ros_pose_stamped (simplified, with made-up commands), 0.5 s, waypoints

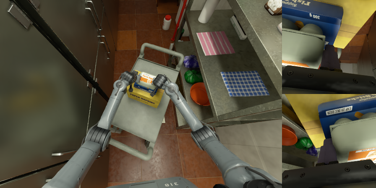R 574 -185 1130, 36 -16 -92, 46 89 3, 0. L 656 -34 1133, 49 -31 -82, 50 86 -3, 0. Base. Camera 216 -7 1878, 37 -4 -93, -12 -99 0
right_pose: {position: {x: 0.5735, y: -0.1852, z: 1.1305}, orientation: {x: 0.237, y: 0.950, z: -0.032, w: 0.200}}
right_gripper: {position: 0.0000}
left_pose: {position: {x: 0.6560, y: -0.0341, z: 1.1329}, orientation: {x: 0.243, y: 0.921, z: -0.095, w: 0.288}}
left_gripper: {position: 0.0000}
base: {forward: 0.0000, left: 0.0000, turn_left: 0.000}

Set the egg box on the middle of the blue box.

right_pose: {position: {x: 0.5662, y: -0.1937, z: 1.1353}, orientation: {x: 0.238, y: 0.949, z: -0.028, w: 0.203}}
right_gripper: {position: 0.0003}
left_pose: {position: {x: 0.6602, y: -0.0253, z: 1.1355}, orientation: {x: 0.243, y: 0.921, z: -0.099, w: 0.289}}
left_gripper: {position: 0.0005}
base: {forward: -0.0001, left: 0.0000, turn_left: 0.000}
